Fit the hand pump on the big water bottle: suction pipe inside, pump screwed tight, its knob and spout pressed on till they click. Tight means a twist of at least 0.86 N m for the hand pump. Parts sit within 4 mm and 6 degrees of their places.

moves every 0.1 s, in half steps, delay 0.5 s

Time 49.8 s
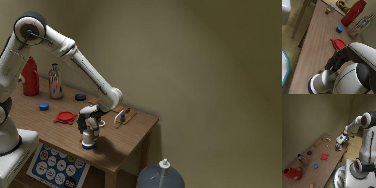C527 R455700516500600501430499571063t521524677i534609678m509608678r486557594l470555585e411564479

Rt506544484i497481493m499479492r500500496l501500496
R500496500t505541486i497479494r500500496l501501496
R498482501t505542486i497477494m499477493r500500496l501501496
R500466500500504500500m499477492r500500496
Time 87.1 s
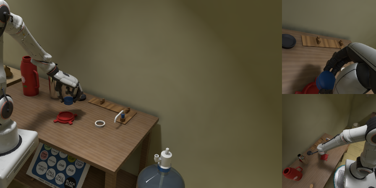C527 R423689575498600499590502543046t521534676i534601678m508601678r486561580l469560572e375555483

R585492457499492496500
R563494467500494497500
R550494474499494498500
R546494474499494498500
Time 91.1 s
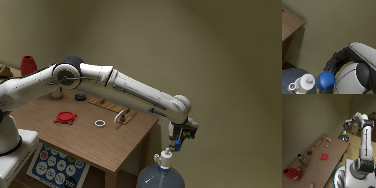C527 R558686493500600499550500587046t521533677i534600678m509601678r486561580l469560572e446594466

R498514501
R497516500
hold
hold
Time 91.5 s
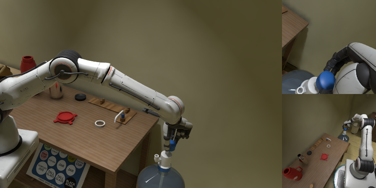C527 R553690496499600500550500587046t521533677i534600678m509601678r486561580l469560572e444591467

R496504501
R497496502
R500494503
R501494504
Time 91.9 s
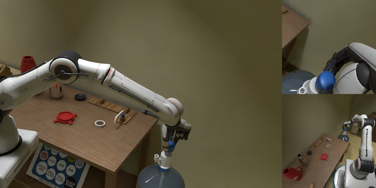C527 R553691496500600500550500587046t521533677i534600678m509600678r486561580l469560572e444592467

R500498503
R498504501
R498512501
R497516500
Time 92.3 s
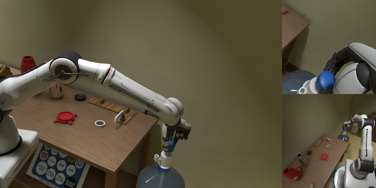C527 R553691497499600500550501587046t521533677i534600678m509600678r486561580l469560572e444592467

hold
R497516500
hold
hold
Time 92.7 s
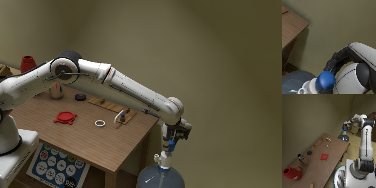C527 R553691497499600500550500587046t521533677i534600678m509600678r486561580l469560572e444592467

R496506501
R496496501
R494494495
R493494491
R495498494
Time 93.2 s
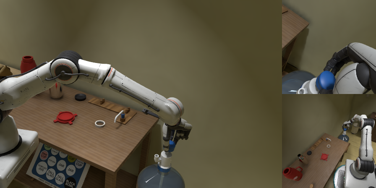C527 R553691497499600500550500587046t521533677i534600678m509600678r486561580l469560572e444592467

R496504498
R497512500
R497516500
hold
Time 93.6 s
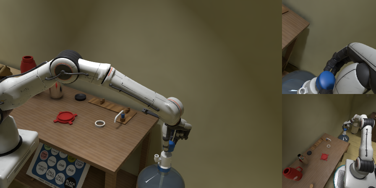C527 R552690496499600500550501587046t521533677i534600678m509600678r486561580l469560572e443591467

hold
R497504500
R496496501
R496494505
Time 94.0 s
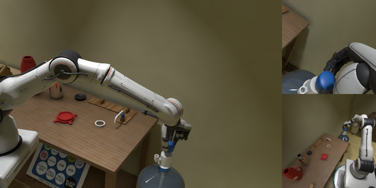C527 R552691496500600500550500587046t521533677i534600678m509600678r486561580l469560572e444591467

R496494508
R496498505
R497504502
R498512501
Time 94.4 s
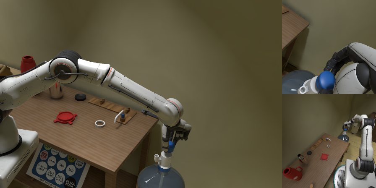C527 R552691496499600500550500587046t521533677i534600678m509600678r486561580l469560572e443591467

R498514501
R497510500t504547483
hold
hold
